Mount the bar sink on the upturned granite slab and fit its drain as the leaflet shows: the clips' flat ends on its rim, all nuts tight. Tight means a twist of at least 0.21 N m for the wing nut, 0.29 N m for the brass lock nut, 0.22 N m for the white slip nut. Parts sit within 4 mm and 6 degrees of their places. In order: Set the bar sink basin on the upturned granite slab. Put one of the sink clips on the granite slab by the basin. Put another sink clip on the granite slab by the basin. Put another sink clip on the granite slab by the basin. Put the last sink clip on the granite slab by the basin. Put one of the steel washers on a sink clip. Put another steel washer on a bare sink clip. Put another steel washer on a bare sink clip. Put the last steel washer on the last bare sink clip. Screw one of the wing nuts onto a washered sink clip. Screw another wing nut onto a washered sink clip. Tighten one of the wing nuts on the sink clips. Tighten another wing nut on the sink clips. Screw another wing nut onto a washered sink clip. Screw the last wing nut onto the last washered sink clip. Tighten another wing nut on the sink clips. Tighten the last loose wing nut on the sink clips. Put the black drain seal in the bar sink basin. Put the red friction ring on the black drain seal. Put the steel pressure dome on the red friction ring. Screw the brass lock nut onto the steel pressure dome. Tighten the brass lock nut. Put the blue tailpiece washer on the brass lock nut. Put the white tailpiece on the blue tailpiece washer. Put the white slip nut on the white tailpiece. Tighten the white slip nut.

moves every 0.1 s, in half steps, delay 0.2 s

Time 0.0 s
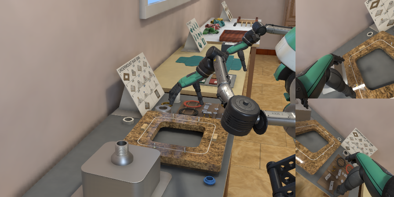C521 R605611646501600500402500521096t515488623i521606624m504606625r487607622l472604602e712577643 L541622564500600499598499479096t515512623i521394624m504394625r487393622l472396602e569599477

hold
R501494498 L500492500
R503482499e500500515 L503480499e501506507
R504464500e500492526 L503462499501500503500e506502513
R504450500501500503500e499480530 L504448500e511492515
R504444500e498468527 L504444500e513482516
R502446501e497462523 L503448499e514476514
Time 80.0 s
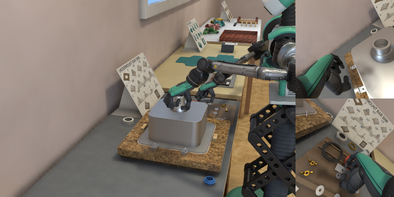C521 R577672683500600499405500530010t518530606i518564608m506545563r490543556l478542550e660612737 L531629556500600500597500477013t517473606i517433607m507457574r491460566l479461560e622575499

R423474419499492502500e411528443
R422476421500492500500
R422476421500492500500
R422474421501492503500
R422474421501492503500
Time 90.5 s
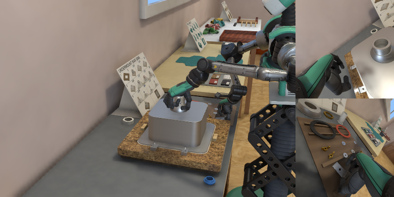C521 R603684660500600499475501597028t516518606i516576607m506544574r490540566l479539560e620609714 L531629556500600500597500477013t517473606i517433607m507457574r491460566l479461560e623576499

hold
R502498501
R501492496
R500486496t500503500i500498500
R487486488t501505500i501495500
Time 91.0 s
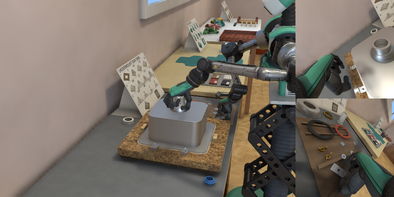C521 R604684662500600499473501596028t516517606i516576607m506544574r490540566l479539560e621608716 L531629556500600500597500477013t517473606i517433607m507457574r491460566l479461560e623576499

R476488480500498500500
R480490481t501503500i501495500
R492492493
Rt500501500
Rt500501500
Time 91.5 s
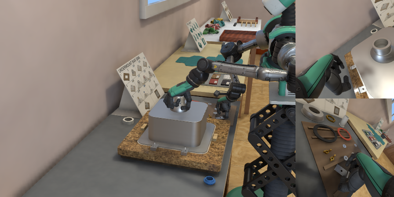C521 R600681659500600499473501596019t517523606i517570607m506544574r490540566l479539560e619607714 L531629556500600500597500477013t517473606i517433607m507457574r491460566l479461560e623576499

R500498500t500499500i500499500
Rt500503499i500496499m500500498r500500499l500501499
Rt500501500i500499500m500500501r499500500l501500500
R502502501500504500500i499501501m500500501r500500501
R504504501500512500500l500500501
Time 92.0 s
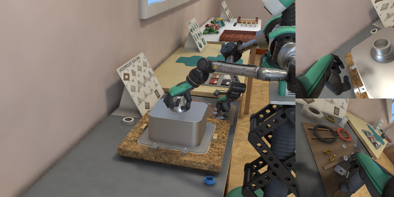C521 R600681659500600499473501596015t517525606i518567607m506544573r490540565l479539559e619607714 L531629556500600500597500477013t517473606i517433607m507457574r491460566l479461560e623576499

R504510501500514500500e500508494
R502516501500510500500
R500522500
R500520500
R500514500
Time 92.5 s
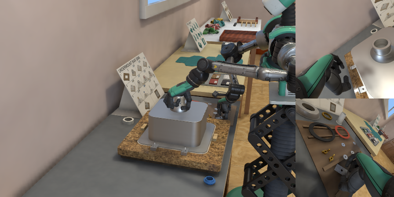C521 R601684660500600499480501598017t517524606i517569608m506544574r490540566l478539560e619609713 L531629556500600500597500477013t517473606i517433607m507457574r491460566l479461560e623576499

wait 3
Ri500501500
R501500498t500503500i500498500
Rt501508500i501492500
Rt500512500i501489501
Rt500501500i500499500m500500499r500500499l500500499
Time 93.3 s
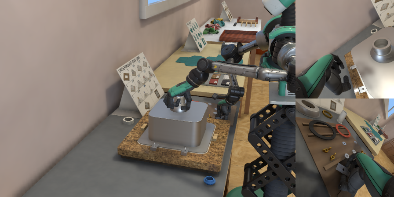C521 R601685660500600500480501598013t517527606i517566607m506544574r490540566l478539560e619610712 L531629556500600500597500477013t517473606i517433607m507457574r491460566l479461560e623576499

Rt500502498i500498498m500500497r500500498l500500498
Ri501498497r500500497l501500497
Rt501503498i501497498m500500497r500500497
R502496501t501505498i501495498m500500497r500500497l501501497
R502492501m500500497r500500497
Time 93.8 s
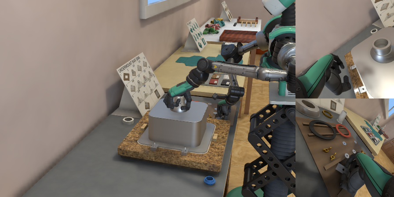C521 R601685659500600499480501598009t517530606i518564607m506544571r491540563l479539557e619610712 L531629556500600500597500477013t517473606i517433607m507457574r491460566l479461560e623576499

R499486502i500495499m500500497r500500497l500500498
R497482501t500505498m500500497r500501498l500500498
R500474500t500506498i501494498m500500497
R502468501t500507497i501493497m500501498r499501498l500501498
R502466501
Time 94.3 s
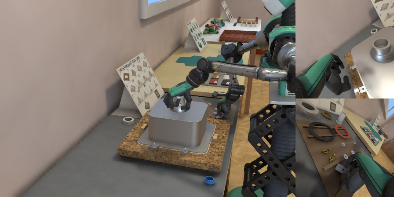C521 R601682660500600499480501598009t518530606i518564607m506544566r491541560l479540554e619609713 L531629556500600500597500477013t517473606i517433607m507457574r491460566l479461560e623576499

R499472502t501509497i502492497m500501498r499501498e494486504
R500484500l500501499
hold
Rt501509496m500500499r500501498l500501499
hold
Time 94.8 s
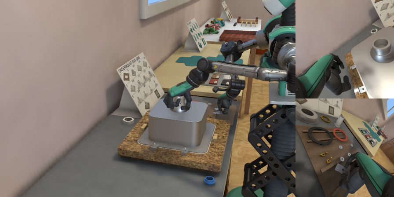C521 R601676660500600499480501598009t517530607i519563608m506545564r490542557l478542552e618606714 L531629556500600500597500477013t517473606i517433607m507457574r491460566l479461560e623576499

hold
R487490488500488500500
R473480476499474502500
R457470463499458502500
R447466455499448502500
R438462449499440504500e464446481
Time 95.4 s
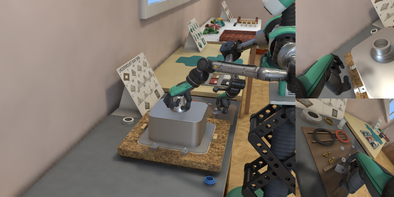C521 R598674657500600499469501595009t517530607i519563608m506545563r490542556l478542551e615603712 L531629556500600500597500477013t517473606i517433607m507457574r491460566l479461560e623576499

R435460446498436506500e467442485
R435462446497436503500e474444490
R435468446497436503500e481450493
R434472445497436503500e486452497
R435474446497436503500e492458499
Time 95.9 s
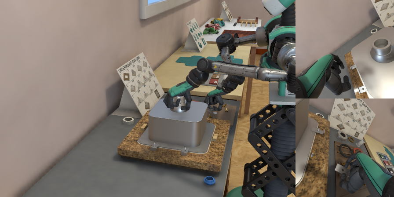C521 R582665644499600498426501567009t517530607i519563608m506545563r490542556l478542551e608590709 L531629556500600500597500477013t517473606i517433607m507457574r491460566l479461560e623576499

R442484451495444502500e496470500
R452496459495454502500e496482499
R466508471496466500500e498492499
R475510481497476501500
R487506490497488501500
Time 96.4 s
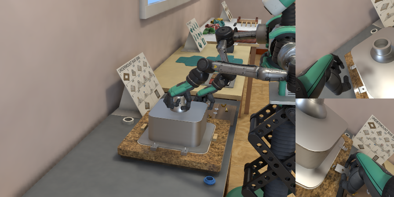C521 R568662631499600495403500525009t517530607i519563608m506545563r490542556l478542551e606584707 L531629556500600500597500477013t517473606i517433607m507457574r491460566l479461560e622576499

hold
hold
hold
R501506498497508501500
R499512493497514501500
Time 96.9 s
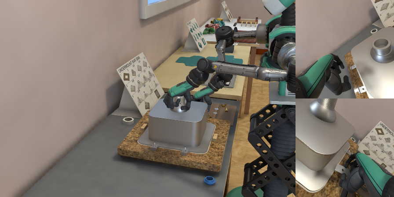C521 R566663630499600494401500517009t517530607i519563608m506545563r490542556l478542551e606584707 L531629556500600500597500477013t517473606i517433607m507457574r491460566l479461560e623576499

R497516490498518499500
R497514492498518499500t502510495r500501500
R500512494
R501508498499506502500
hold
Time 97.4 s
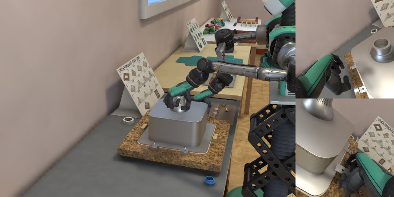C521 R565666628498600492404501529009t517530607i519563608m506545563r490543556l478542551e605588704 L531629556500600500597500477013t517473606i517433607m507457574r491460566l479461560e622576499

hold
hold
R500500500501498498500
R498502499503498499500
R498504499
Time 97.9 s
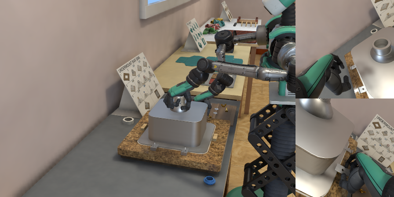C521 R565667628498600492405500530009t518530607i519563608m506545563r490543556l478542551e605589703 L531629556500600500597500477013t517473606i517433607m507457574r491460566l479461560e622576499

R500506500
R502506501
R500506500
hold
hold
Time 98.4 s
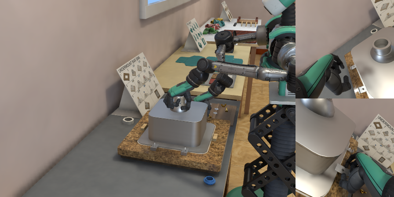C521 R565668628498600493404500529009t518530607i519563608m506545563r490543556l478542551e605589703 L531629556500600500597500477013t517473606i517433607m507457574r491460566l479461560e622576499

hold
R502506501
R500512500
R500516500
R500516500e498502495
R500514500
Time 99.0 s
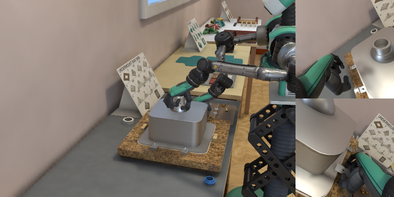C521 R565670628498600493404500529009t518530607i519563608m506545563r490543556l478542551e605591702 L531629556500600500597500477013t517473606i517433607m507457574r491460566l479461560e622576499

R500508500t502508497i500494498
R500502500t501503499i500498499
Rt500499500i500501500
Rt500498500
Rt499498500i500502500
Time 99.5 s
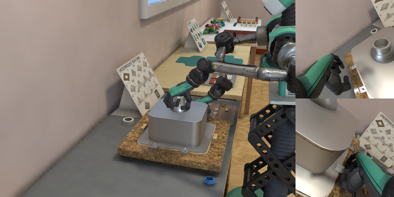C521 R565673628498600493404500529010t518530607i518564608m506545563r490543556l478542551e605591701 L531629556500600500597500477013t517473606i517433607m507457574r491460566l479461560e623576499

Rt499497500i500503500
R500500500t499496500i499504500m500499504r500498503l501498502
Rt500497499m500500506r500497504l500499503
Ri499502500m500500506r500498506l501498505
Rm500500506r500500504l500499504
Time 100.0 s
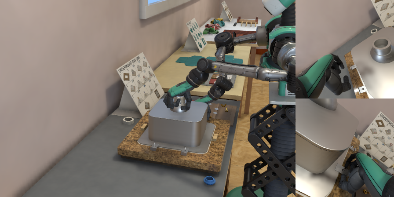C521 R565673628498600493404500529016t517526607i518568608m506544565r490542558l478541552e605591701 L531629556500600500597500477013t517473606i517433607m507457574r491460566l479461560e623576499

Rm500499505r500500503
R500496500r500500502l500500502
R500492500r500500502
R500486500m500500501r500500502l501500502
R500482500r500500502
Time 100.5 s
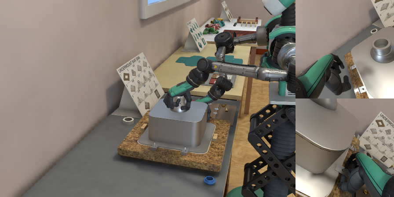C521 R565672628498600493404500529017t517525606i517569608m506544573r490540564l478540558e605591701 L531629556500600500597500477013t517473606i517433607m507457574r491460566l479461560e623576499

R500474500
R501466503
R502458505
R503454508e500472515
R504468506
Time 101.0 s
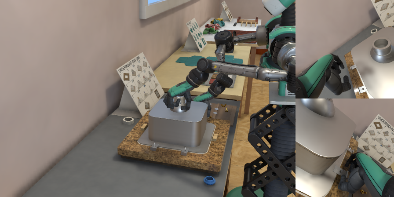C521 R565666628498600493404500529017t517525606i517569608m506544574r490540566l479540559e605588703 L531629556500600500597500477013t517473606i517433607m507457574r491460566l479461560e623576499

hold
hold
hold
R516504515500486500500t500501500i500499500
R533508531500472500500t500504499i500496498m500500499r500500499l500500499
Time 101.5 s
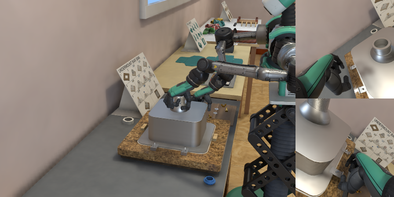C521 R565661629498600493404500529017t517525606i517569608m506544574r490540566l479540559e605585705 L531629556500600500597500477013t517473606i517433607m507457574r491460566l479461560e623576499

R553512551502454501500t500501500i500499500m499500500r500499500l500499500e538474576
R563514562503444499500t500504499i500496499m500500499r500500499l500500499e551466587
R570514573503436499500t500499500i500499500m500500501r500500501l500500501e568460599
R570516578503432499500t500503499i500496499m500500499r500501499l500500499
R565516584502430501500t500499501i500502501m500500501r500500501l500500501e605478598
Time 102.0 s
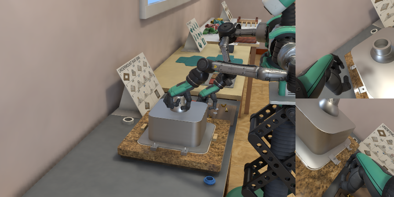C521 R578664641500600495400500491011t517528605i518565607m506544573r490540565l479539559e615579723 L531629556500600500597500477013t517473606i517433607m507457574r491460566l479461560e623576499

R559518589502428501500t500499501e620486593
R553518594502428501500e617484573
R543516593502432501500e589462547
R525510572502448501500e547452521
R513508553502464501500e519460506
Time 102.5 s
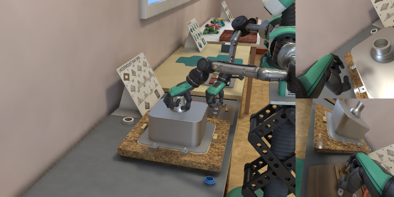C521 R593669663502600498424500435013t517527606i518567608m506544574r490540566l478539560e642572743 L531629557500600500597500477013t517473606i517433607m507457574r491460566l479461560e623576499

R508508540502474501500e510472502
R506506539500476500500e516486504
R506504539500476500500e521498506
R507508542502474501500e530508512
R509510542502472501500e538526513
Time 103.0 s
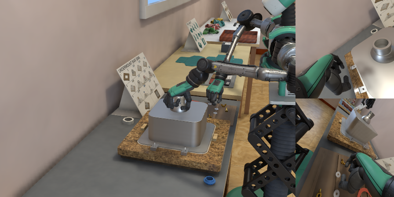C521 R595670674501600499443500418013t517527606i518567608m506544574r490540566l478539560e647567745 L531629556500600500597500477013t517473606i517433607m507457574r491460566l479461560e622576499

R509514542500468500500e547540517
R509512542500468500500e545548512
R508516538499474502500e537540509
R505514530499480502500e525532503
R504512517
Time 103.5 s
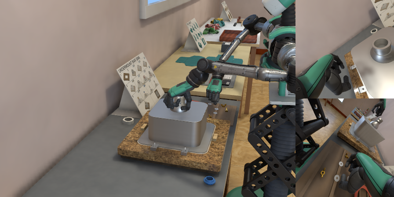C521 R597673685500600499464500407013t517527606i518567608m506544574r490540566l478539560e658575748 L531629556500600500597500477013t517473606i517433607m507457574r491460566l479461560e623576499

hold
hold
hold
R503514499502498501500
R503530499e494520498
R503538499e497532497
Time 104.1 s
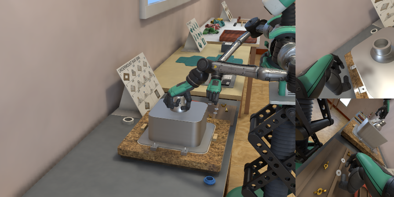C521 R598675687500600499468499405013t517527606i518567608m506544574r490540566l478539560e659578748 L531629556500600500597500477013t517473606i517433607m507457574r491460566l479461560e622576499

R500536500502500501500e499530497
R500528500
R500520500
R500510500
hold
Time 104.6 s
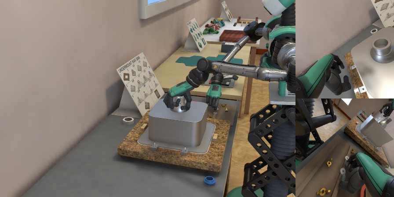C521 R598683687500600501469501405013t517527606i518567608m506544574r490540566l478539560e657584747 L531629556500600500597500477013t517473606i517433607m507457574r491460566l479461560e623576499

hold
R502502501
R502500501t500503500i499498501
Rt500505500i500496501
R502500501
Ri500495500
Ri500495500
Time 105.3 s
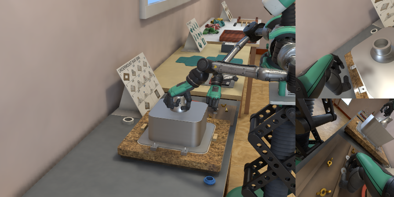C521 R598684687499600501469500405008t517531606i518564608m506544574r490540566l478539560e658584747 L531629556500600500597500477013t517473606i517433607m507457574r491460566l479461560e623576499

Rt500498499i500499499
Rt501502498i501497498m500500498r500500498l501500499
Rt501506497i501495497m500500497r500500497l501500497
Ri501494497m500500497r500500497
R501498498t500507497i501492497m500500497r500500497l501500497
R501494498m500500497r500500497
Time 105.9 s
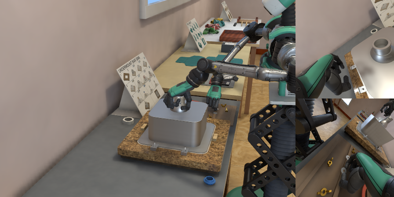C521 R598684687499600501469500405007t518531606i518562607m506544572r490540564l479539558e658584747 L531629556500600500597500477013t517473606i517433607m507457574r491460566l479461560e623576499

R500486500m500500497r500500497l500500498
R500480500m500500497r500500497l500500498
R500472500
R500468500m500500497r500501497l500501498
R500470500
